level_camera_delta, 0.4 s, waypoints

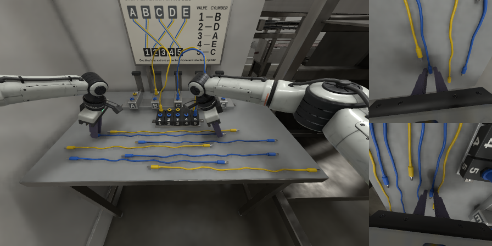R 159 419 388, 42 91 1, -1 0 100, 21. L -406 419 383, -42 91 -1, 1 0 -100, 21. Base. Head 0 43. Camera 443, 0 68 73, 100 0 0

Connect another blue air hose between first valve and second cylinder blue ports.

R501506497500500501500 L500506501500499500500 B499500500 E498500
